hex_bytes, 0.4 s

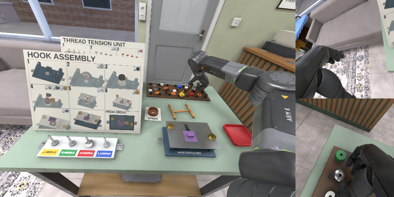R 341 385 603, -13 94 30, 98 16 -8, 20, tips 17 23 106, 17 71 108, 6 43 74, -10 40 66, -22 39 60. L -490 103 36, 0 100 0, 48 0 -88, 96, tips 15 12 123, 21 -106 124, 4 -106 125, -13 -107 122, -28 -104 102. Base. Head -29 32. Camera 415, 5 64 76, 100 -8 0

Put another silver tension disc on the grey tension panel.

81180990E76C84E7E6CAC800800800800800800800800800800800800800800800800800800800800800000800800800800800800800800800800800800800800800800800800800800
